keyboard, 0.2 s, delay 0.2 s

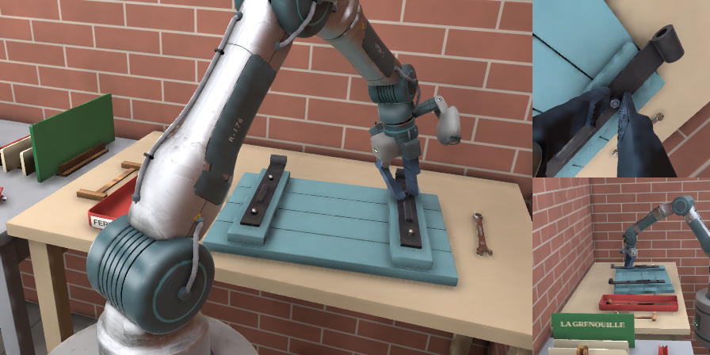R 331 459 992, 31 95 9, 91 -33 27, 18. Base. Camera 518, 2 41 91, 100 -4 0

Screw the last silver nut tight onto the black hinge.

> r5 x1
